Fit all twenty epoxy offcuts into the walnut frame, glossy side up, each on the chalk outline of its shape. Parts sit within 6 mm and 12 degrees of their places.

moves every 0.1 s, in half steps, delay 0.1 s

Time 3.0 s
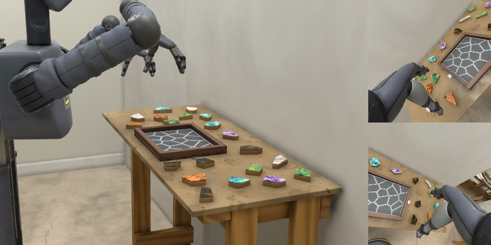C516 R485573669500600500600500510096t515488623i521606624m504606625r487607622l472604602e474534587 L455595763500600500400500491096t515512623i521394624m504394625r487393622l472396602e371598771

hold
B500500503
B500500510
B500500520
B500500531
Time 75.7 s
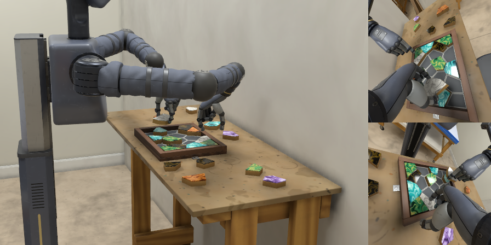C516 R530632697514599498407513534038t515510624i515583626m506543574r490540566l479539560e515578621 L483632727485598514419480555031t515485624i515424625m506456565r490459557l478459552e447567807

R559500400500506507500e491504441 L507512403504420505500
R565500387502508508500e492504444 L504516397504416505500
R570506381502508508500e490502450 L500518406501426506500
R570514381502508508500e491504463 L499518430499444504500
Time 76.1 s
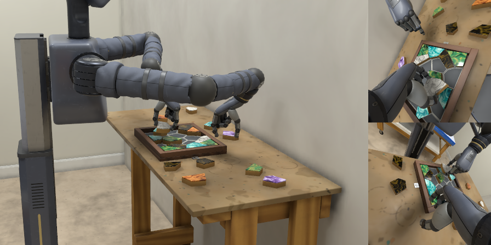C516 R541632678508600499408508538038t515510624i515583626m506543574r490540566l479539560e514579612 L484634709476597506403476509031t515485624i515424625m506456565r490459557l478459552e468568788

R565522387500508507500e496512481 L498514460501466503500
R560530398500506507500e497516498 L498510482500482500500
R549534415501506506500e504516512
R538534436499504504500e501512520
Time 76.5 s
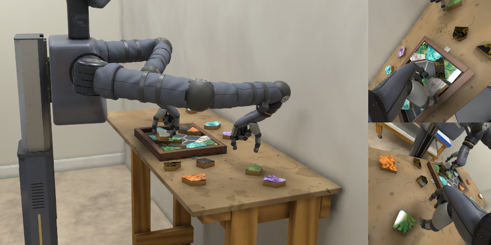C516 R555637654502600500410502543038t515510624i515583626m506543574r490540566l479539560e512581607 L484637698474596499405474481031t515485624i515424625m506456565r490459557l478459552e478571773

R523528462
R512518482
R503508495498500499500
hold
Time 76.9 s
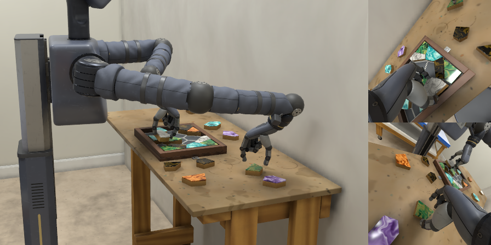C516 R561643644500600500411500545038t515510624i515583626m506543574r490540566l479539560e513583611 L484638698474597499406474480031t515485624i515424625m506456565r490459557l478459552e478572773

R500500500
hold
Rt500504500i500496500 L500502500
R501506503t500505500i500495500 L503506499
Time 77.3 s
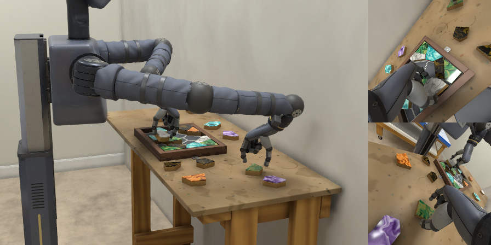C516 R561643643500600500411500545038t515510624i515583626m506543574r490540566l479539560e513583611 L484638698474597499405474480031t515485624i515424625m506456565r490459557l478459552e478572773

R501512503 L504510501499500502500
R502518501t500504500i500495500 L504516501
R502520501t500504500i500495500 L502522501
R500518500i500495500 L498522499
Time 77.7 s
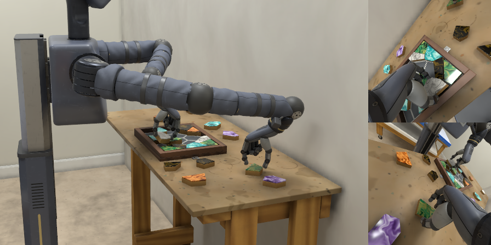C516 R561646644500600500411500545029t515516624i515577626m506543574r490540566l479539560e513585613 L485640698473596498406473480031t515485624i515424625m506456565r490459557l478459552e478574773

R500514500t500504500i500494500 L496520499
R500508500t500504500i500494500 L496514499
R500504500t499500500i500499500 L497508501
Rt500503500i501496499m500500499l500500499
